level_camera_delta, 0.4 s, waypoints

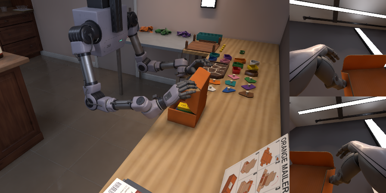R 221 507 906, 97 7 24, 12 -97 -23, 68, tips 13 6 125, 24 88 125, 5 90 126, -15 90 122, -36 86 109. L 338 507 1131, 36 7 -93, -26 97 -3, 69, tips 14 -4 124, 24 -88 125, 5 -88 125, -14 -87 121, -37 -88 109. Base. Camera 1551, 0 51 86, 100 0 0

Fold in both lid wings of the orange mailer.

R512515491541466522487t502505500i500492500m500492500r500492500l502490500 L514515495494535546485t501491500i500508500m500508500r500508500l502509500 B500500500
